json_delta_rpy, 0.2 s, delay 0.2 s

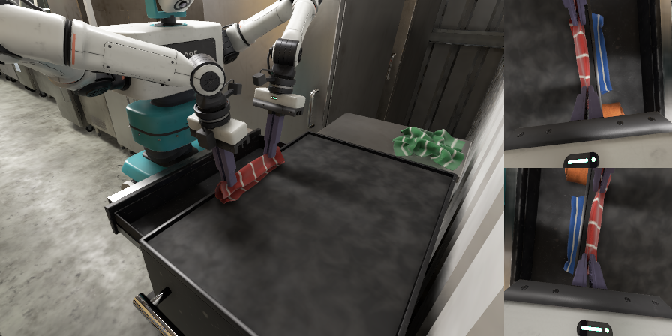R 399 -137 1008, -1 20 -98, 100 -1 -1, 6. L 401 30 1010, -1 -21 -98, -100 0 1, 4. Base. Camera 780 -538 1382, -52 67 -53, 79 61 0

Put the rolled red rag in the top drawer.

{"right": {"grip": 0.03}, "left": {"grip": 0.04}}
